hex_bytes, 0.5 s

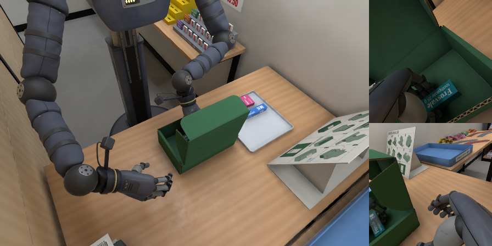R -59 623 292, 34 69 63, 88 0 -48, 64, tips 15 7 124, 21 87 126, 4 86 125, -13 87 121, -28 89 109. L 53 713 485, 0 100 0, -53 0 85, 30, tips 15 -23 125, 21 -68 125, 4 -67 125, -13 -66 122, -27 -65 109. Base. Camera 734, 3 79 61, 100 -4 0

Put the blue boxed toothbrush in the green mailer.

80080080080080080054A8008008008008008008008008008008008008008008008008008008008008009E88008088008017DA7FF8007CF7FF8007BE80080178A800800800800
